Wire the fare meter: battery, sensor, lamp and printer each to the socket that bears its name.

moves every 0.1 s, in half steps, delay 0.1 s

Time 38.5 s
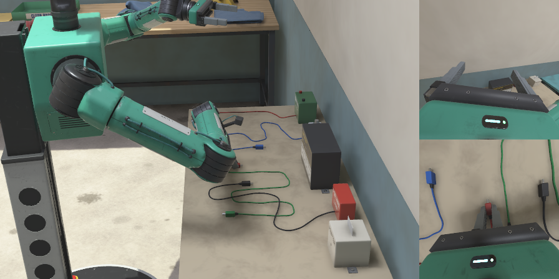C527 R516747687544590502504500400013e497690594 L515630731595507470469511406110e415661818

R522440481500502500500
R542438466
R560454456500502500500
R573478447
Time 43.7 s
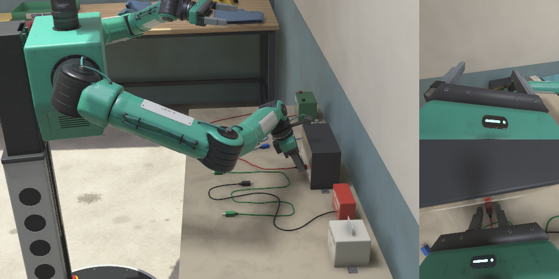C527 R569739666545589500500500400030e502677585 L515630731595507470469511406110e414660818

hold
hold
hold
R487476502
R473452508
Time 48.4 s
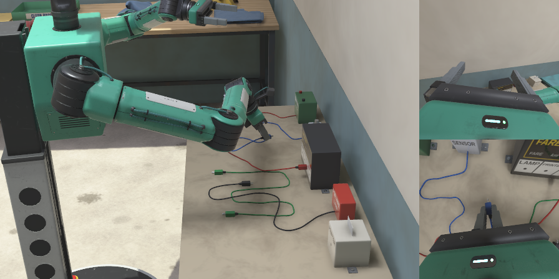C527 R544732704545588513528500404013e504676606 L515629731595507470469511406110e415661818

R503498394500516500500
R504502392499516502500
R504502392499518502500e492496417
R506504393498518499500e488494420
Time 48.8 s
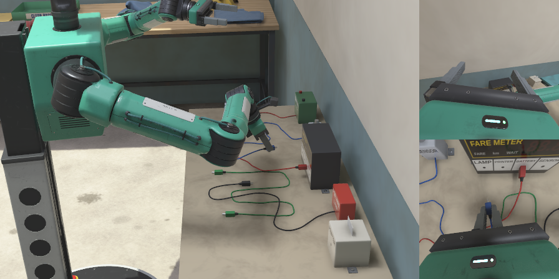C527 R545732680546588507515500401013e502676585 L515629731595507470469511406110e414660818

R510506398498516499500e484496422
R520516403500516500500e482500430
R530524411500514500500
R533528434500510500500
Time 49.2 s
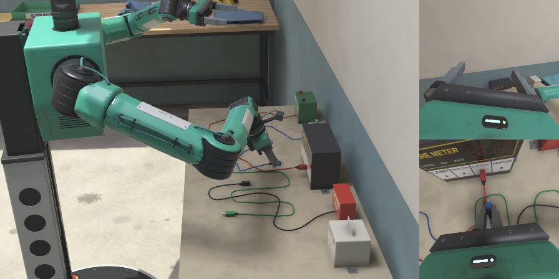C527 R549735659547588502504500400013e498676570 L515629731595507470469511406110e414660818

R533526459500508500500
R518516480
hold
hold
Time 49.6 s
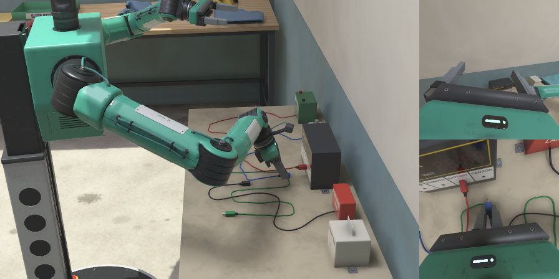C527 R554739653547588500500500400013e497677567 L515630731595507470469511406110e414660818

hold
R514498499
R530498501
R536496502
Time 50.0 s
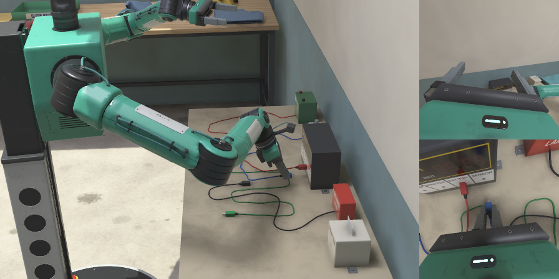C527 R557739653547588500500500400013e498677568 L515629731595507470469511406110e414660818

R537496500
R532496500
R526498499
R520498497
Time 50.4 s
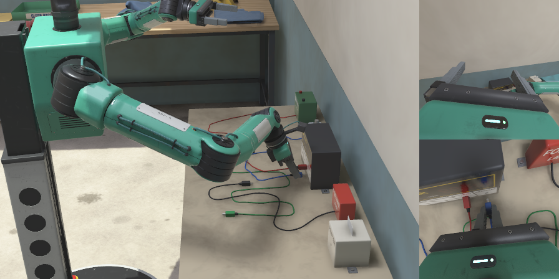C527 R565739654547588500500500400013e499676571 L515630731595507470469511406110e414660818

R517498498
R514498499
R514496499
R519498499
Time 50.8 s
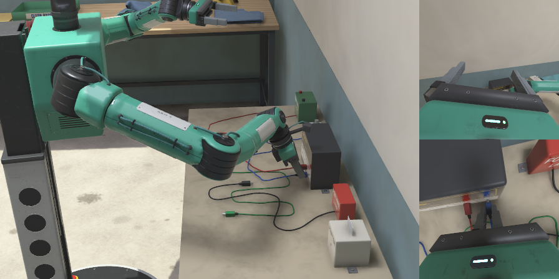C527 R567739654546589500500500400013e500676573 L515629731595507470469511406110e414660818

R523498499499498497500
R522498498
hold
hold
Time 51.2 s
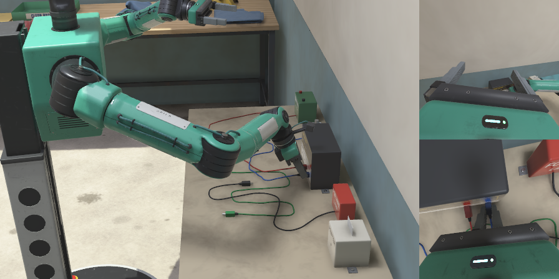C527 R569739654546589499501499400013e500676574 L515629731595507470469511406110e414661818

hold
R504498498
R497496498
R496496500
R496496500501500498500
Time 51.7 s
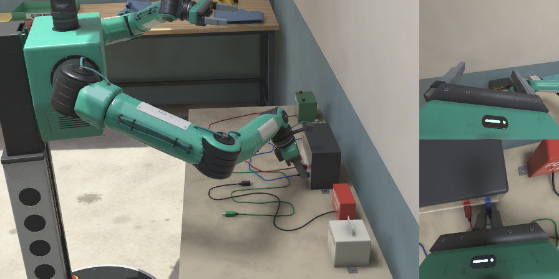C527 R569739654547588500501499400013e500676573 L516630731595507470469511406110e415661818

hold
hold
R496496500500500500517
hold
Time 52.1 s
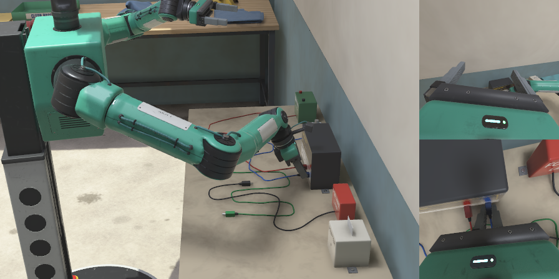C527 R569739654547588500501499400013e500676573 L515630731595507470469511406110e414660818

hold
hold
hold
hold
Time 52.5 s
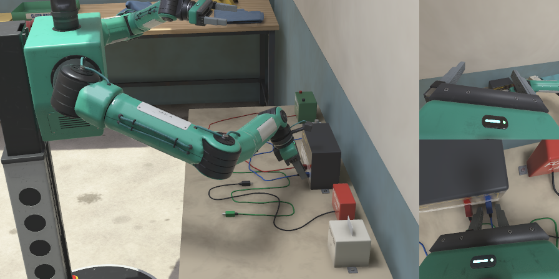C527 R568739654547588500501499400030e500676573 L515629731595507470469511406110e414660818

hold
R488478498
R471456498e503478486
R447444500
R426446502
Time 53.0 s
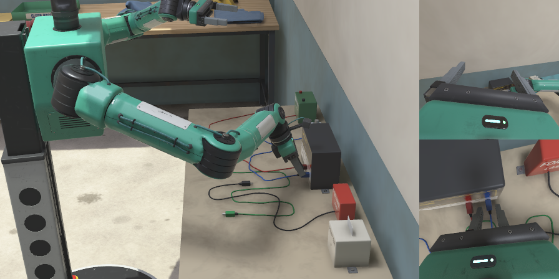C527 R564733654547588500501499400030e500672570 L515629731595507470469511406110e414660818

R409460502501500503500
R401480504501500503503
R397498504501500503500
R397514504e491516492
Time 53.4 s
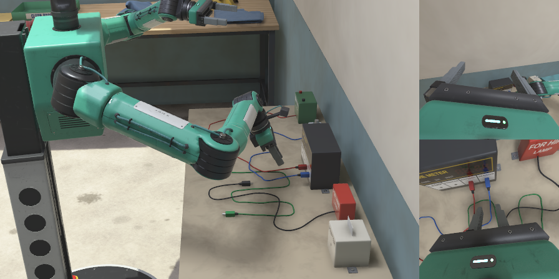C527 R544726655547588500501500400033e498673564 L515629731595507470469511406110e414660818

R400530503500500504500e490522497
R412540505e489530503
R435546505
R461542503
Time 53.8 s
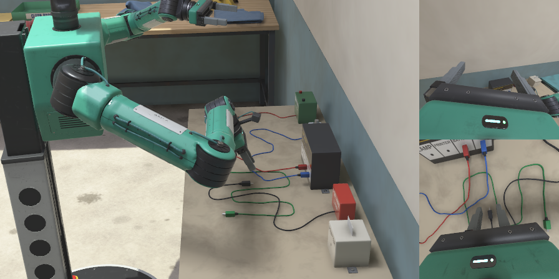C527 R524733656545589500501500400033e495678564 L515629731595507470469511406110e414660818

R482526499
hold
hold
hold
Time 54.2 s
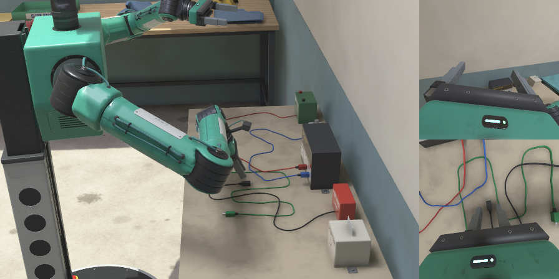C527 R521738656545589500501500400033e494681564 L515630731595507470469511406110e414660818

R503512499
R504528500500502500497
R504536500502504501500
R504536500502504501496
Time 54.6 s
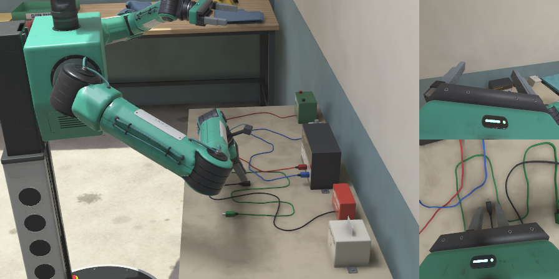C527 R522743657544590500499500400030e493683565 L515630731595507470469511406110e414660818

R502528501
R500520500
hold
R499502497
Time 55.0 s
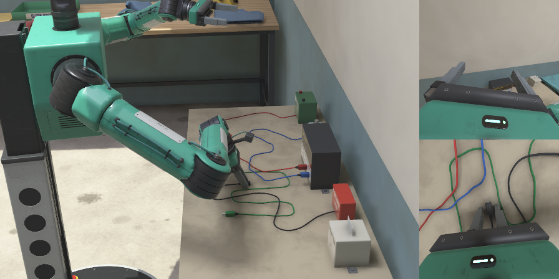C527 R523748657544590499498500400026e493685566 L515629731595507470469511406110e414660818

R499502497500500500474
hold
hold
hold
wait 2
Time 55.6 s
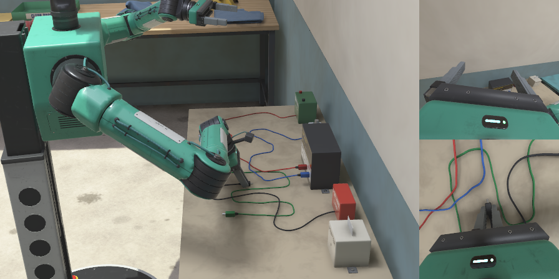C527 R523748657544590499498500400013e493685566 L515630731595507470469511406110e414660818

R501480503
R506454510
R517436526e526468524
R531432547500498500500
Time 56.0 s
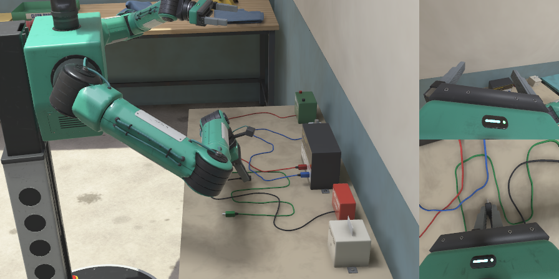C527 R525740660544590500498500400013e496681568 L515630731595507470469511406110e414660818

R543450566
R552474578
R557492583
R560502580501498498500
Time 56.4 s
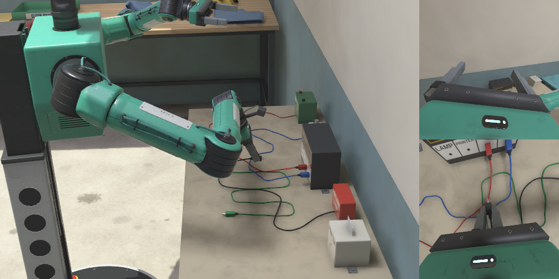C527 R536733676543590499499500400013e501678585 L515630731595507470469511406110e414660818

R565514571
R568522559501498498500
R560526541
R544524523
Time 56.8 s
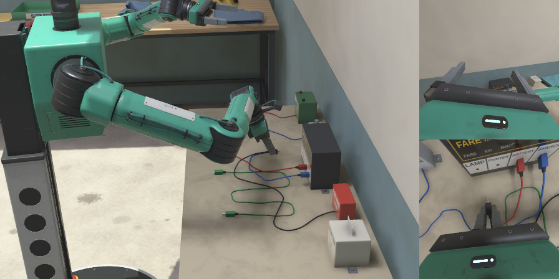C527 R551738690543590500500500400013e502679601 L515630731595507470469511406110e414660818

R524514507
hold
hold
hold
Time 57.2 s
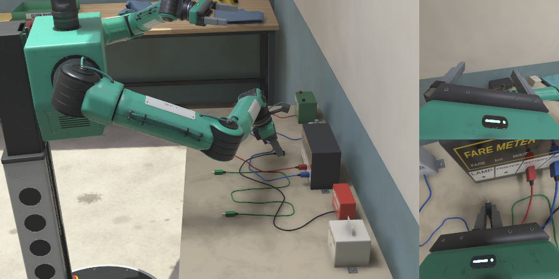C527 R554740691544590500500500400013e502679603 L515629731595507470469511406110e415660818

R512498500
R526498499
R535496499
R538496498498500499500
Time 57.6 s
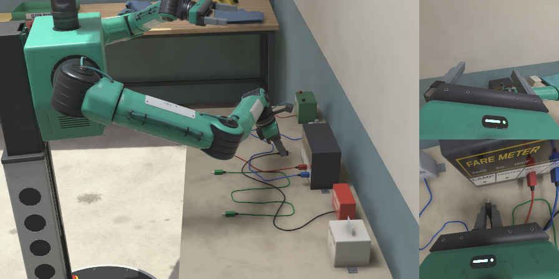C527 R559740691544590500500500400013e503679605 L515630731595507470469511406110e414660818

R533496498
R526496499
R520498497
R516498495
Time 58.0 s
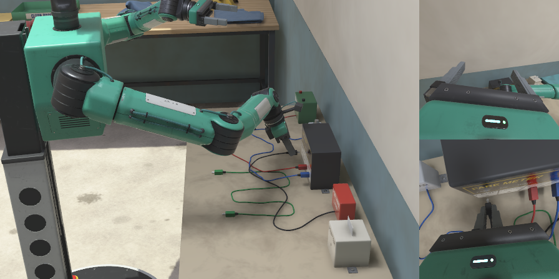C527 R566739691544590499500499400013e503677608 L515630731595507470469511406110e414660818

R515498497
R514498499
R517498498
R520498497
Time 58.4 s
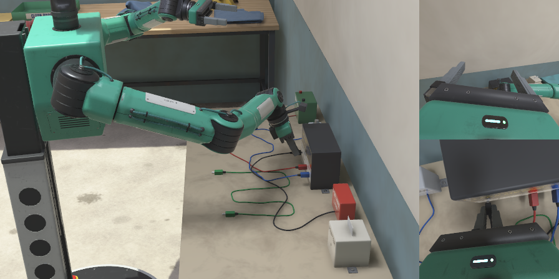C527 R568739691543590499500499400013e503677610 L515629731595507470469511406110e414660818

R517498498
hold
hold
R503498499
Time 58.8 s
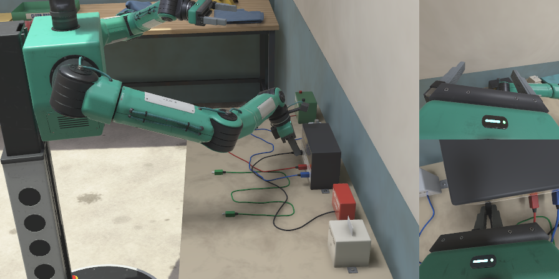C527 R569739691543590499500499400013e503677610 L515629731595507470469511406110e415661818

R496498500502500497500
R494498499
hold
hold
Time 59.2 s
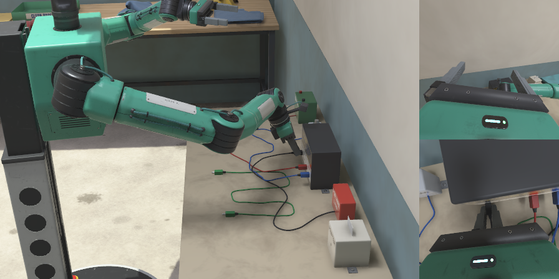C527 R569740691544590500500499400013e503677609 L515630731595507470469511406110e415660818

hold
R496498500500500500517
hold
hold
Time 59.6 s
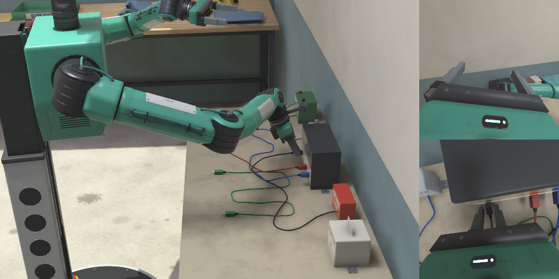C527 R568739692544590500500499400030e503677609 L515629731595507470469511406110e414660818

hold
R498498496
hold
hold
hold
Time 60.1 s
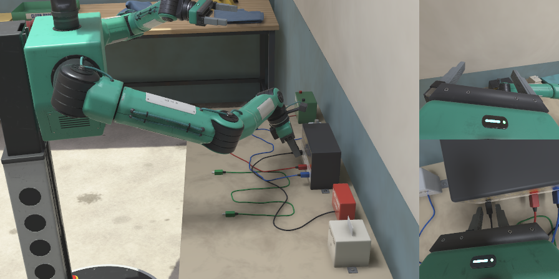C527 R568740691544590500500499400030e503677609 L515630731595507470469511406110e414660818

R485476498
R472456496500494500500
R456446493500474500500
R443450491501454503500
